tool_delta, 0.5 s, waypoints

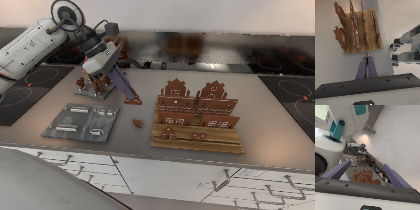R 286 41 -36, -68 7 73, 66 -35 66, 128. L -94 298 359, 44 90 -4, -10 1 -100, 7. Base. Head 25 44. Camera 455, 0 70 71, 100 0 0

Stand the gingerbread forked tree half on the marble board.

R500500500 L379473454500499500501 B500500500 E500500
